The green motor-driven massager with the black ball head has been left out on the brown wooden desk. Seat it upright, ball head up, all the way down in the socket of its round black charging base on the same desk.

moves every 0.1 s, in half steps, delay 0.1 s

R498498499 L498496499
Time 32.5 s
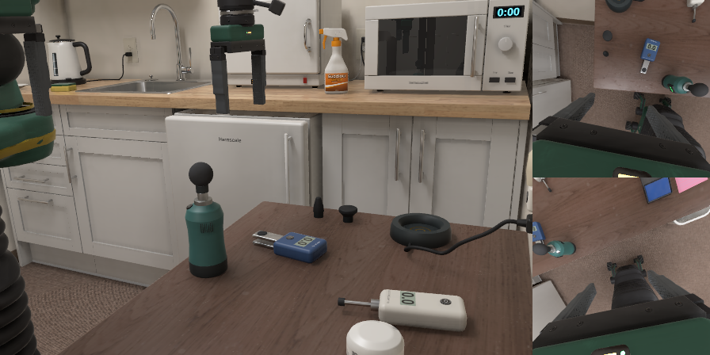C517 R415527407500600500445500416110e340434404 L487539492500600500445500416110e414442489

L494502495503502499500
L487512489508508497500
R496496500 L480522481513514495500
L474532472520522492500
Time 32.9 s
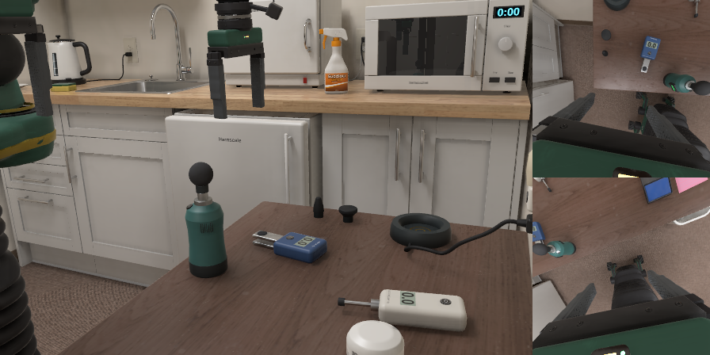C517 R415527407499600500445500416110e341434404 L486541491500600503443502418110e413442488

L472538466520526487500
R496498498 L473538464516528486500
L473540464511530483500
L473540464507530481500
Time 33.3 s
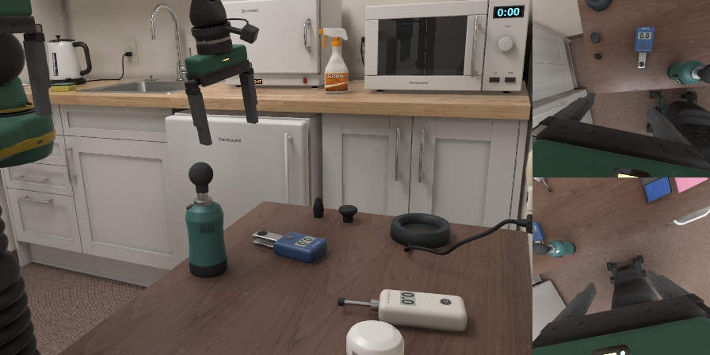C517 R415527407499600500445500416110e341434404 L481549484510598515430518430110e408439483

L474540463501530480500
L476538459494530479500
L475538456488530479500
L473538455481526480500
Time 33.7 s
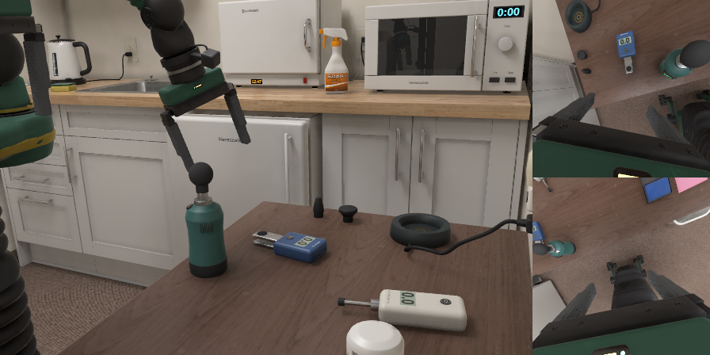C517 R415527407499600500445500416110e341434404 L476560475530595510419531450110e404437480

L473538455475522483500
L476536457471518486500
L479534461468512489500
L480530463464508491500
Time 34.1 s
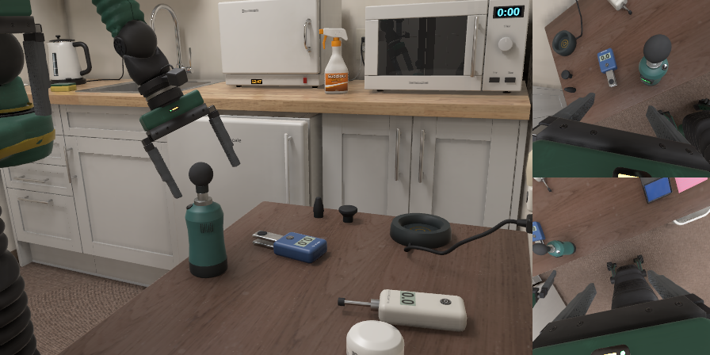C517 R415527407500600500445500416110e341434404 L471567467540591491416533457110e405438481

L481524466462504495500
L483520467462502497500
L486518469462498497500
L488516474462496497500
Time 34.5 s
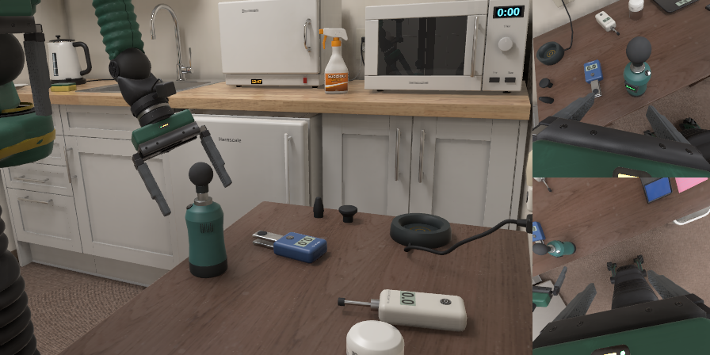C517 R415527407500600500445500416110e341434404 L467574458544582464416523452110e414442492

L492512476461494499500
L493510479462494499500
L494508481464492500500
L495508482465492498500
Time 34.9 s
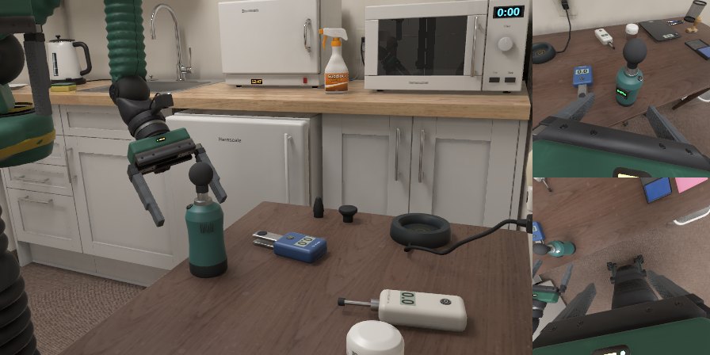C517 R415527407500600500445500416110e341434404 L465577453546571446418511444110e424452503

L498504486472494498500
L499500493485496499500
L497498496
hold
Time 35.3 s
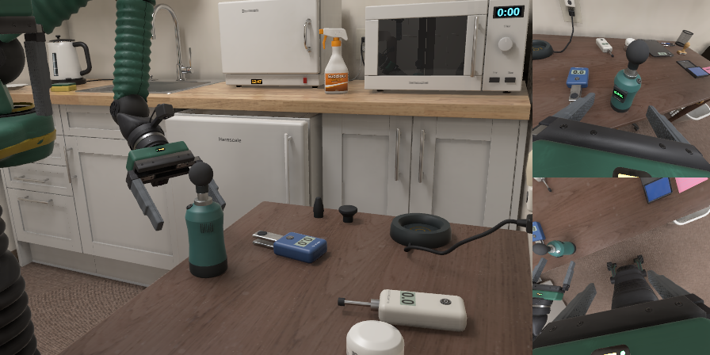C517 R415527407500600500445500416110e341434404 L465578450549559436421500439110e430462512

hold
hold
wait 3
L496494500
hold
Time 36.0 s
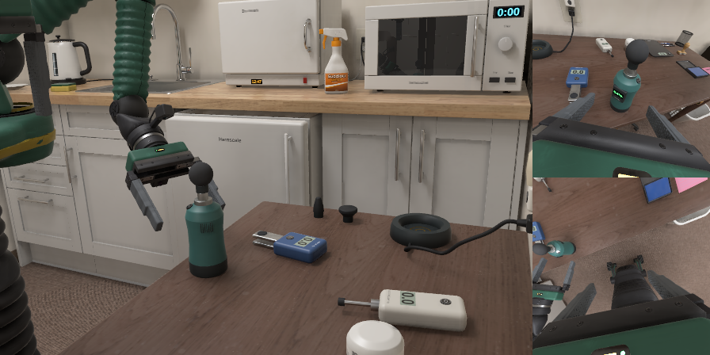C517 R415527407500600500445500416110e341434404 L465579450549559436421500439110e430462512

hold
L499498497
L506500487
L514504476498500499500
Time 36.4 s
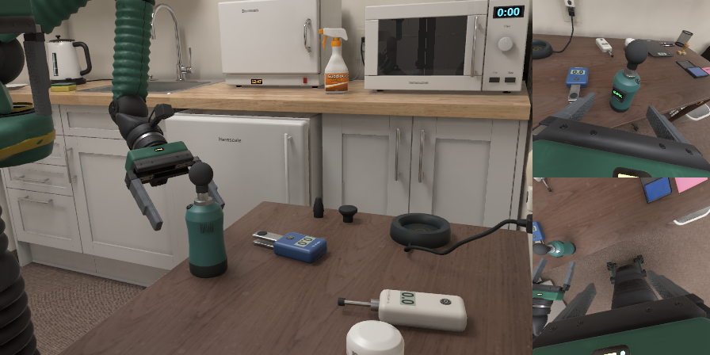C517 R415527407500600500445500416110e341434404 L465578450549559436421500439110e430462512

L522510464
L528514456
L528516456
L524514460501500498478
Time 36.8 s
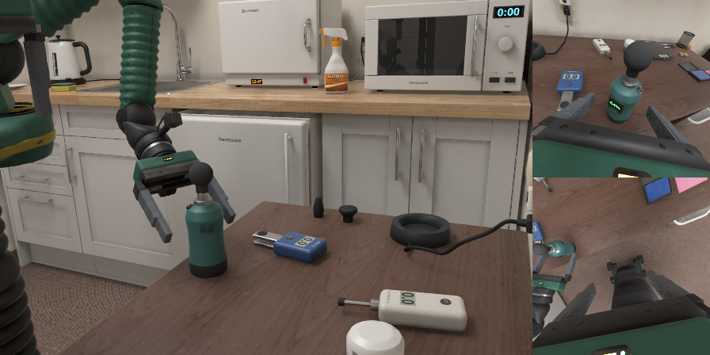C517 R415527407500600500445500416110e341434404 L471582442549559435421500439110e434466508

L517508470
L511504481500500500500
L504500491
hold
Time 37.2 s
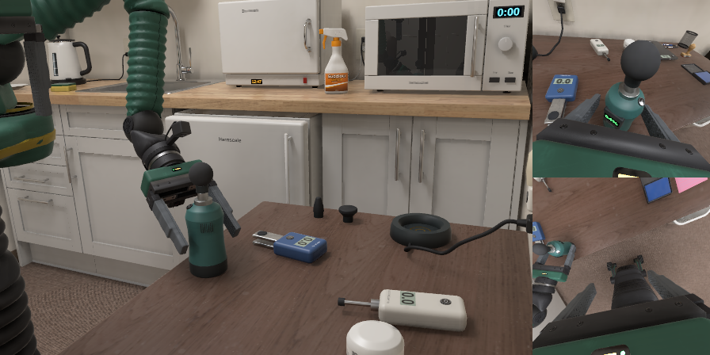C517 R415527407500600500445500416110e341434404 L474584437549558435420500439088e438469503

L498496499
L498498499500500500460
L498498499500500500460
L497496501500500500460
L497496501501500498460
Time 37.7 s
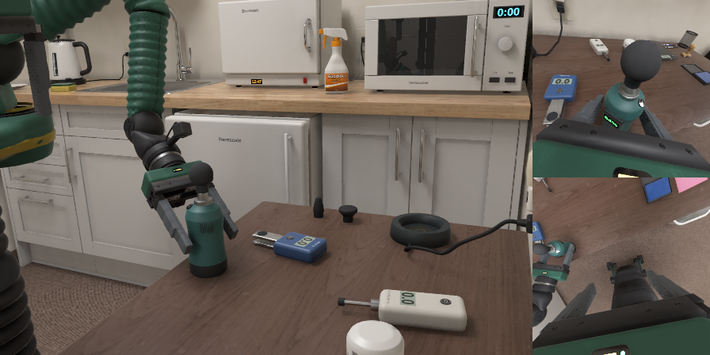C517 R415527407500600500445500416110e341434404 L475584436549558435420500440075e438469503

L497496501501500498490
L498496499500500500490
L498496499500500500490
hold
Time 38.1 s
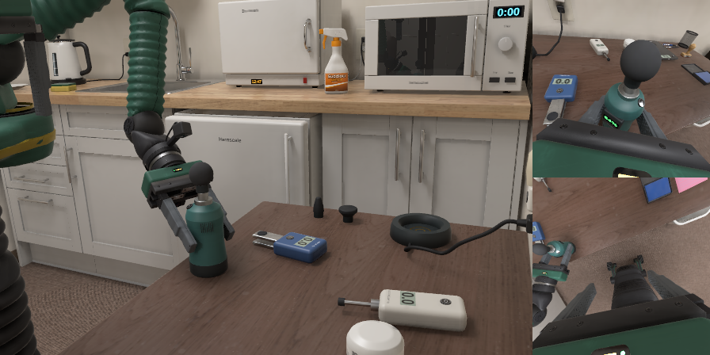C517 R415527407499600500445500416110e341434404 L475584436549558435420500440060e438469503

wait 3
L500482500
L504466502
L515444505500496500500
L530426511498492499500
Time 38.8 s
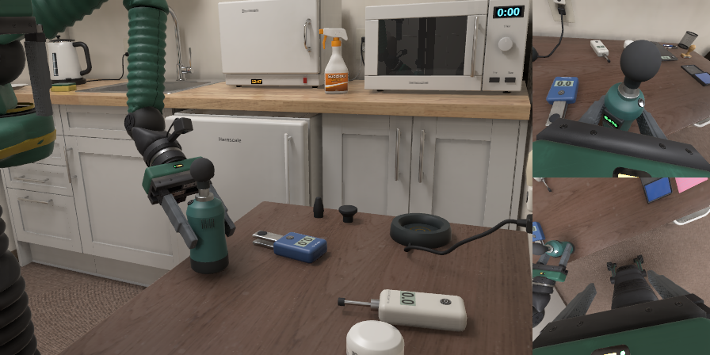C517 R415527407499600500445500416110e341434404 L475582436549559436420500439060e436466503

L560432518499484497500
L586448524501478498500
L602468528500474500500
L606482530498472499500
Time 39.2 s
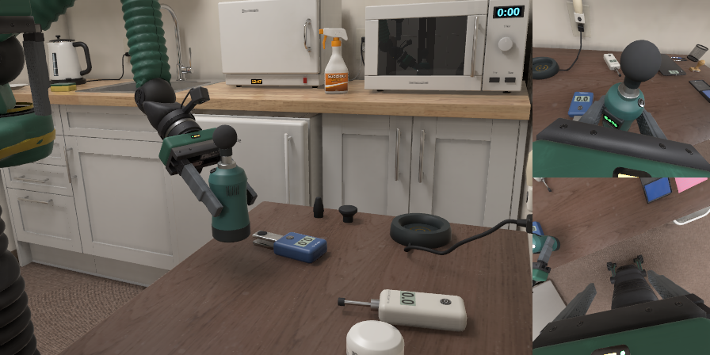C517 R415527407500600500445500416110e340434404 L488569440556559441428500431060e429457502

L604490533499472497500
L606492534501472498500
L604492533501472498500
L604492533501472498500
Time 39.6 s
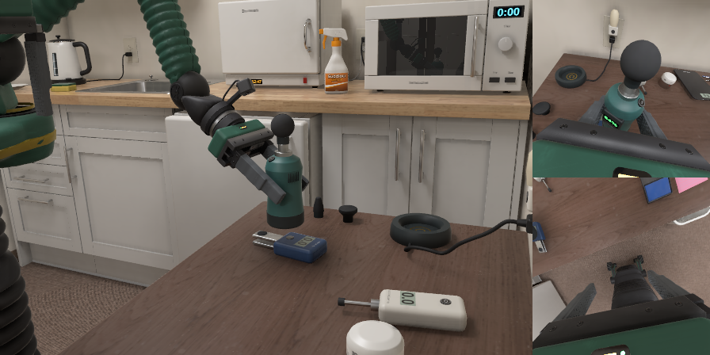C517 R415527407500600500445500416110e340434404 L512568447566559453443500418060e432460500

L604492533501472498500
L604492533501470498500
L601492534501470498500
L601494534501472498500
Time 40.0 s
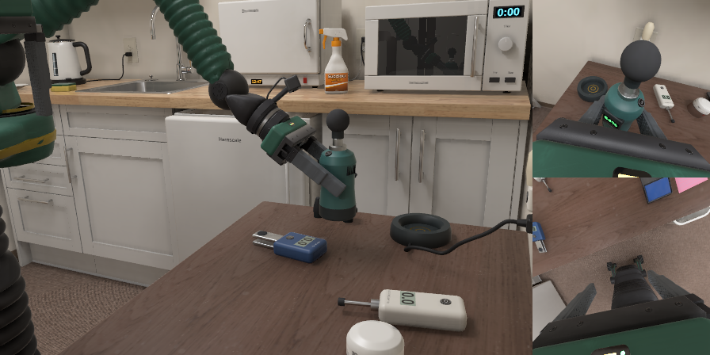C517 R415527407500600500445500416110e340433404 L535568454574559468461500408060e438467494

L601496534501472498500
L598498532501472498500
L586500529499476497500
L572502522500482496500
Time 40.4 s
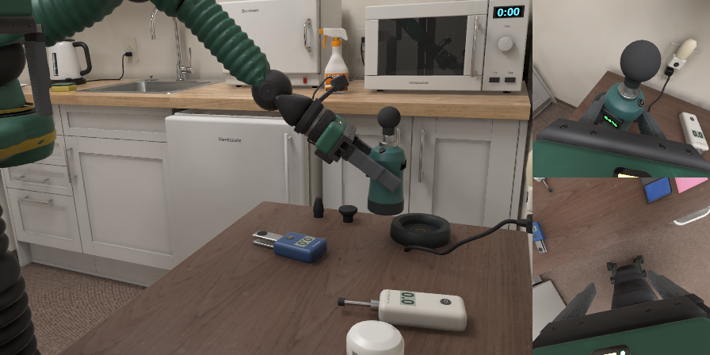C517 R415527407500600500445500416110e340433404 L555569460578559482478500402060e444478484

L550502516502490496500
L531500509
L516496508
L505494504
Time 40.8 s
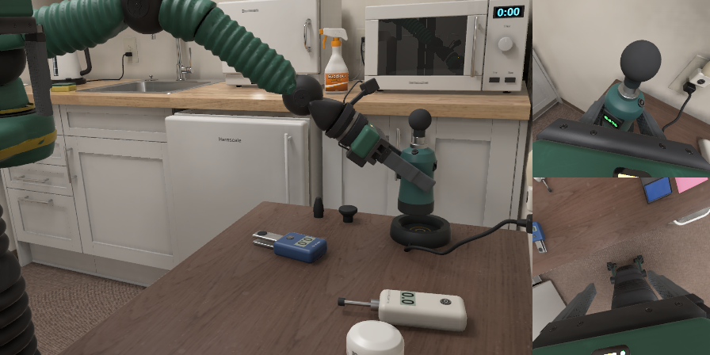C517 R415527407499600500445500416110e340433404 L571571465580559491489500401060e448491479

hold
hold
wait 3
L496490500
hold
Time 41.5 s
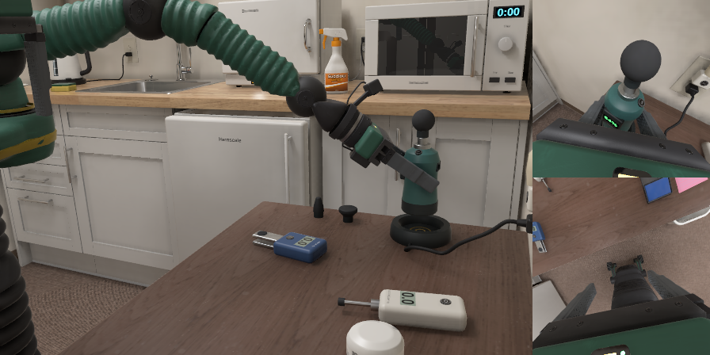C517 R415527407499600500445500416110e340433404 L572572465581558491489500401060e448492479

L494490499
hold
hold
L497506496
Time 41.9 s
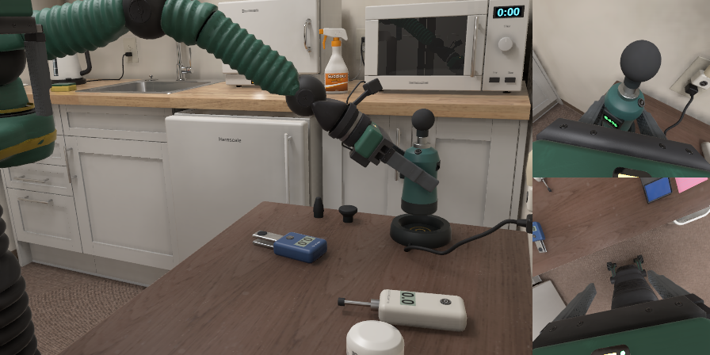C517 R415527407499600500445500416110e340433404 L572571465581558491489500401060e448492479

L499518493
L499522493
L498520495
L496516498
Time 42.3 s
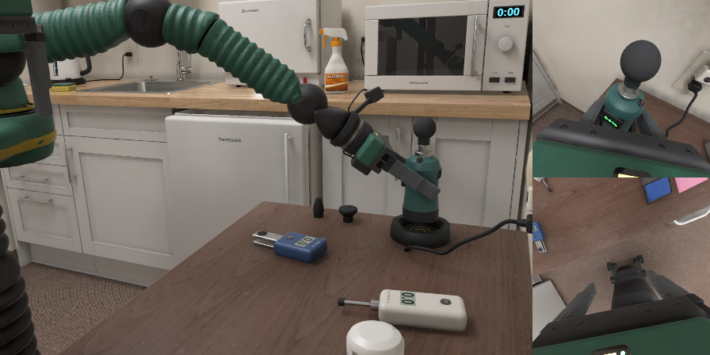C517 R415527407499600500445500416110e340433404 L572576464581559491489500401060e449496478

L494514499
L496508500
L496508500
hold
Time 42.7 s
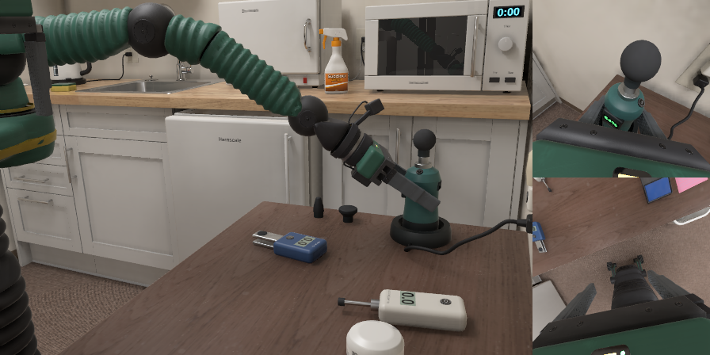C517 R415527407499600500445500416110e340433404 L572581464581558491489500401060e449501478

hold
L494494499
hold
L496496498500500500528
hold
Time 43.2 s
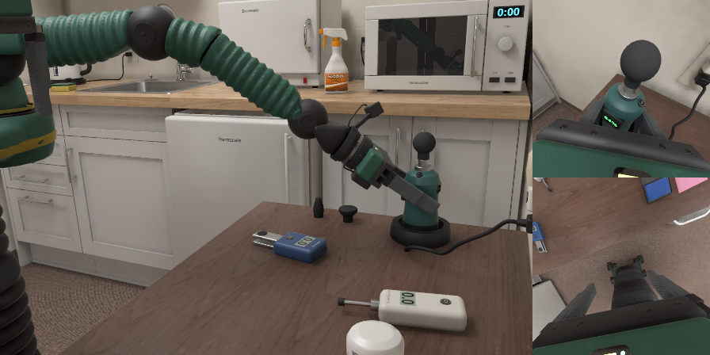C517 R415527407499600500445500416110e340433404 L572581464581558491489500401060e449501478

hold
L496498500
L496498500500500500522
L488494501
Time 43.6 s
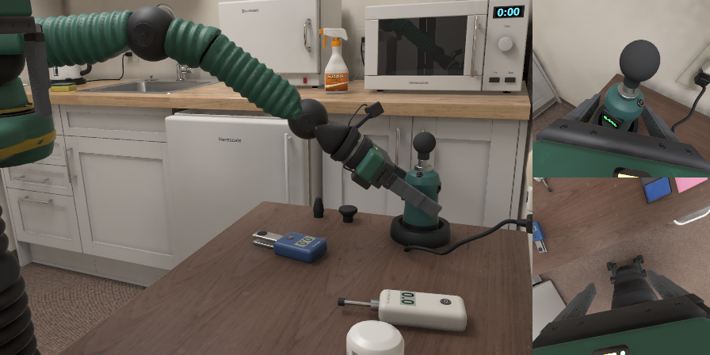C517 R415527407500600500445500416110e340433404 L572581464581558491489500401088e449502478

L476486504
L457478506
L442472505
L432466507
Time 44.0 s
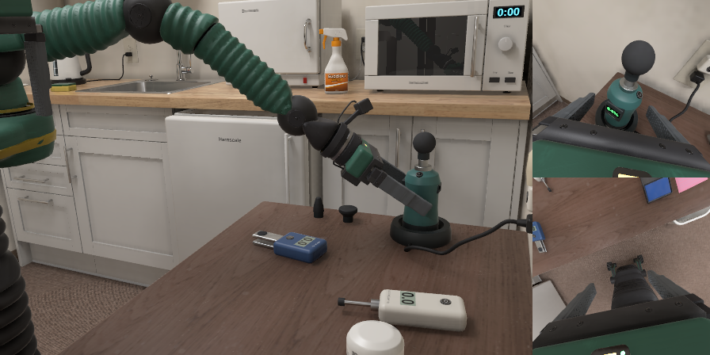C517 R415527407499600500445500416110e340433404 L566579465581558491489500401110e448494478

L428462507
L434462508
L445466507
L462474506
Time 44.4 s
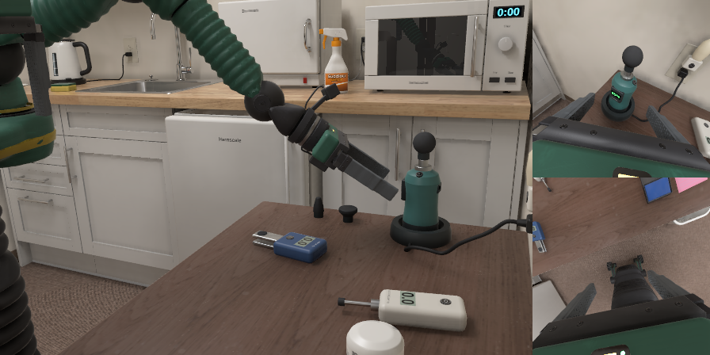C517 R415527407499600500445500416110e340434404 L552572466581558491489500401110e443477479

L474482503
L484488501
hold
hold
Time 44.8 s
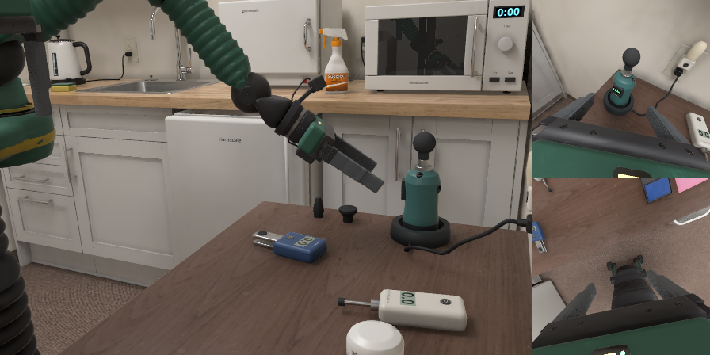C517 R415527407499600500445500416110e340434404 L547569467581558491489500401110e440471479

hold
hold
hold
L498496499
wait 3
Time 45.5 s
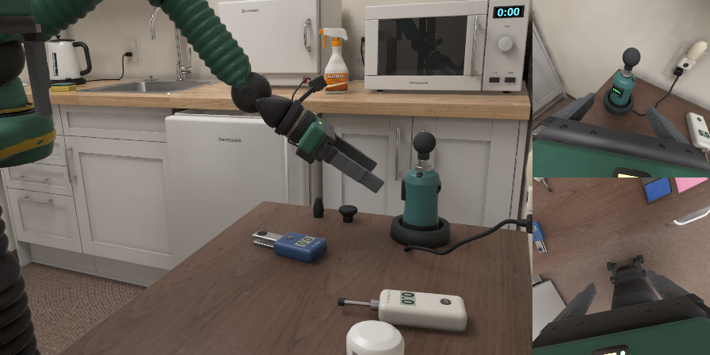C517 R415527407500600500445500416110e340434404 L547569467581558491489500401110e440471479

hold
hold
hold
hold
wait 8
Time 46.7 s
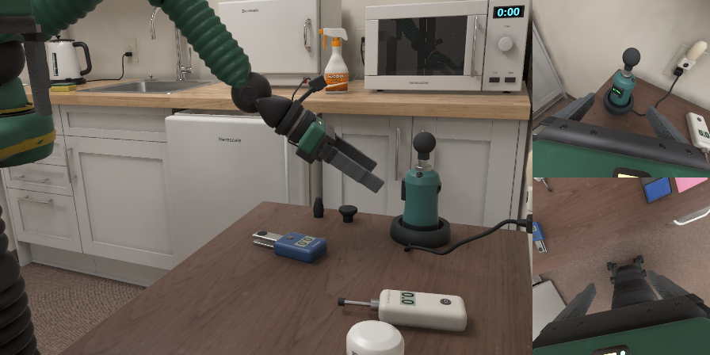C517 R415527407499600500445500416110e340434404 L547569467581558491489500401110e440471479

done
